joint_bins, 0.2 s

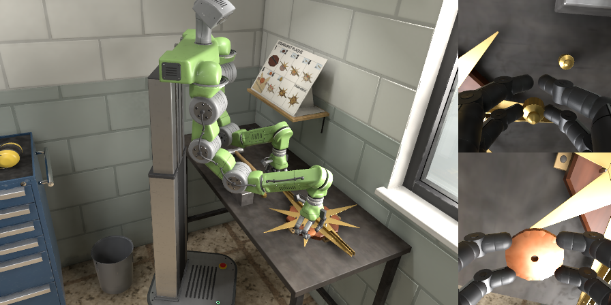R joints 13 -3 43 70 124 142 62, 494 -296 900, -1 0 -100, 66 75 -1, 38, tips 19 -27 131, 18 27 131, -18 27 130, -18 -27 130. L joints -35 -19 50 87 108 162 86, 370 -3 931, 0 0 -100, -55 84 0, 4, tips 18 11 144, 18 -9 143, -18 -18 146, -18 17 146. Torso joints 771. Base. Camera 240 -1457 1864, -5 88 -48, 100 8 5

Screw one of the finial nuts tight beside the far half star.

109 138 116 131 129 127 170 48 128 128 128 128 128 128 128 128 128 128 128 129 128 128 128 128 128 128 128 12 128 123 127 128 135 126 128 134 126 128 121 126 128 128 128 128
